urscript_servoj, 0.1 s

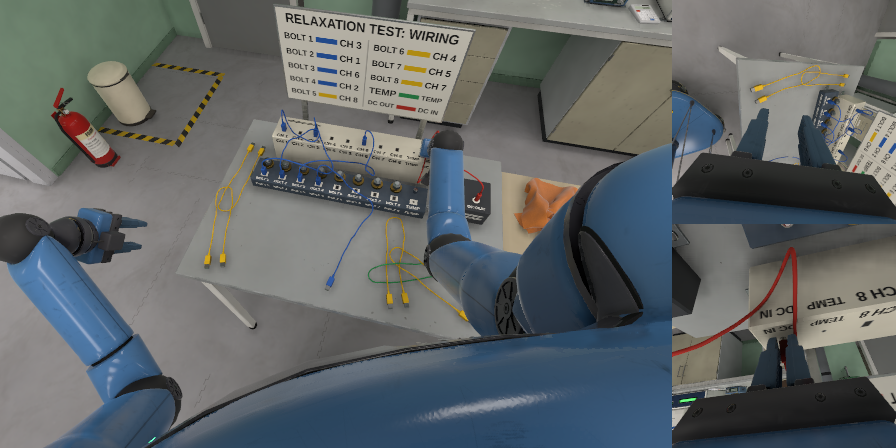R joints 31 25 65 -2 -53 4, 628 -547 982, 51 -34 -79, 56 83 0, 12. L joints 17 14 112 26 -106 -135, 553 267 1124, 40 -32 -86, 67 -54 51, 40. Torso joints 838. Base. Head -21 60. Camera 88 -20 1747, 47 -18 -87, -36 -93 0
servoj([0.5330, 0.4398, 1.1398, -0.0430, -0.9174, 0.0749]) # right
rq_move(222) # right
servoj([0.3010, 0.2502, 1.9463, 0.4524, -1.8446, -2.3478]) # left
rq_move(147) # left
set_torso([0.838])
set_base([0.000, 0.000, 0.0000])
set_head([-0.3648, 1.0518])

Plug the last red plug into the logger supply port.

servoj([0.5327, 0.4548, 1.0982, -0.0388, -0.9259, 0.0733]) # right
rq_move(255) # right
servoj([0.2954, 0.2554, 1.9412, 0.4487, -1.8446, -2.3438]) # left
set_base([0.000, 0.000, -0.0001])
set_head([-0.3630, 1.0514])
